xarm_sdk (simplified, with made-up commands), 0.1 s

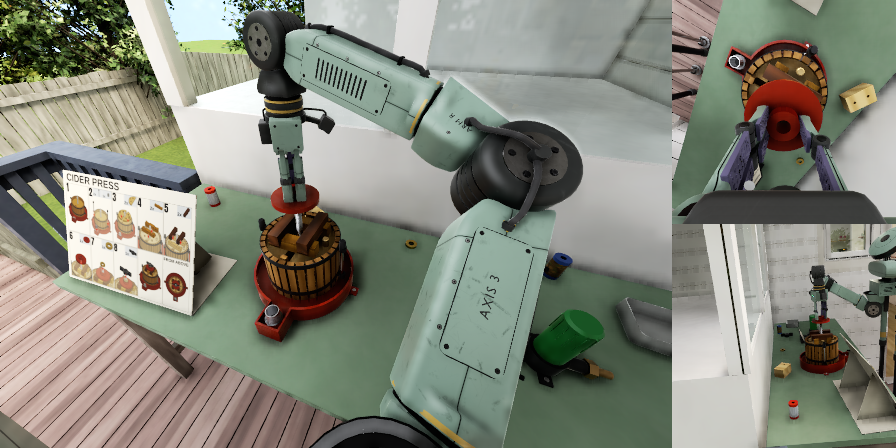R 613 280 1078, 0 0 -100, 86 51 0, 38. Base. Head 22 40. Camera 235 32 1349, 71 29 -64, 38 -93 0
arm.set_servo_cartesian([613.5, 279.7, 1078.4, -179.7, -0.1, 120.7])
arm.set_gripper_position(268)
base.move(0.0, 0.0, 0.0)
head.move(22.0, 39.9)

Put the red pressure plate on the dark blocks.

arm.set_servo_cartesian([615.3, 280.5, 1072.4, -180.0, -0.2, 120.8])
arm.set_gripper_position(200)
base.move(0.0, 0.2, 0.0)
head.move(21.9, 39.9)
